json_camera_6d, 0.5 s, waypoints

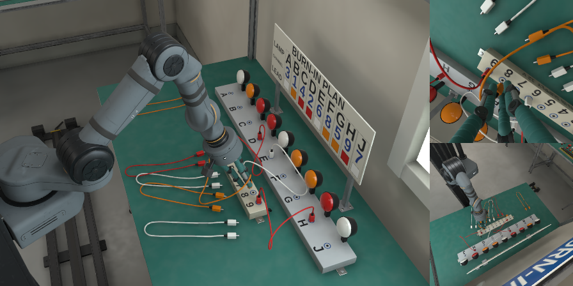R 93 116 1422, 42 64 64, -90 37 22, 17. Base. Camera 1945, -2 -73 -68
{"arm": {"position": [0.093, 0.116, 1.422], "rotation": [0.096, 0.672, -0.734, -0.901, 0.372, 0.223], "gripper": 0.017}, "base": [0.000, 0.000, 0.000]}

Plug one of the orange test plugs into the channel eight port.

{"arm": {"position": [0.105, 0.124, 1.436], "rotation": [0.105, 0.673, -0.732, -0.895, 0.385, 0.225], "gripper": 0.008}, "base": [0.000, 0.000, 0.000]}
